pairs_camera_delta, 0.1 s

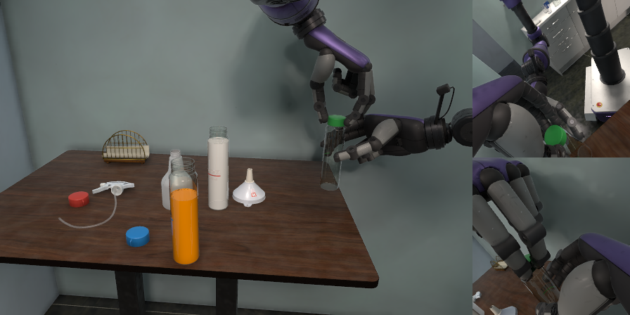R 284 -20 1008, -90 44 -3, -21 -35 91, 46, tips 26 45 217, 42 117 219, 11 118 219, -17 71 102, -38 71 92. L 279 -114 969, -3 94 35, -97 -11 20, 39, tips 23 -48 217, 42 -111 219, 11 -113 219, -17 -71 105, -37 -71 95. Camera 451, 2 -93 -36

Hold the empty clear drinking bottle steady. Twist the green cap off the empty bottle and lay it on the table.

R: position x=+0 y=+0 z=+0 rotation rx=-0.1 ry=+0.2 rz=+0.0 grip=-15 thumb thumb_x=+4 thumb_y=+36 thumb_z=-10 index index_x=-2 index_y=-17 index_z=-4 middle middle_x=-1 middle_y=-18 middle_z=-7 ring ring_x=+0 ring_y=+2 ring_z=-3 little little_x=+1 little_y=+0 little_z=-2 | L: position x=-1 y=-1 z=+1 rotation rx=+1.3 ry=-18.4 rz=-7.7 grip=-15 thumb thumb_x=+7 thumb_y=-37 thumb_z=-11 index index_x=-3 index_y=+18 index_z=-6 middle middle_x=-1 middle_y=+18 middle_z=-7 ring ring_x=-1 ring_y=-1 ring_z=-5 little little_x=+0 little_y=-1 little_z=-4
